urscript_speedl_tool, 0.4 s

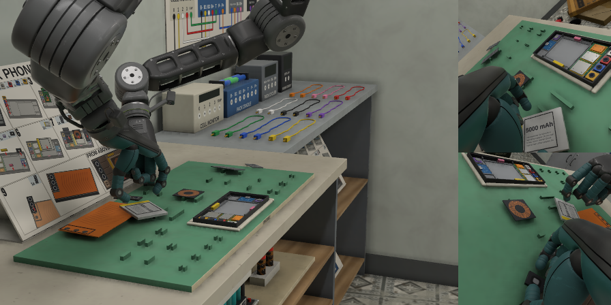R -164 410 1391, 5 100 1, 18 0 -98, 12, tips 17 28 107, 18 66 108, 6 43 74, -10 40 66. L -155 371 1190, 0 100 -3, -65 -2 -76, 37, tips 15 -11 114, 15 -82 115, 6 -43 74, -10 -40 66. Base. Camera 419, 0 24 97, 100 1 0

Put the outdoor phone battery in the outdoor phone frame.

speedl(in_tool([0.000, 0.000, 0.007, 0.00, 0.00, 0.00]), a=5) # right
rq_move(247) # right
set_thumb([0.000, 0.012, 0.002]) # right
set_index([0.000, -0.021, 0.000]) # right
set_middle([0.000, 0.000, 0.000]) # right
set_ring([0.000, 0.000, 0.000]) # right
speedl(in_tool([-0.015, -0.003, 0.006, -0.02, -0.05, 0.54]), a=5) # left
rq_move(157) # left
set_thumb([0.000, 0.000, 0.000]) # left
set_index([0.000, 0.000, 0.000]) # left
set_middle([0.000, 0.000, 0.000]) # left
set_ring([0.000, 0.000, 0.000]) # left
set_base([0.000, 0.000, 0.000])
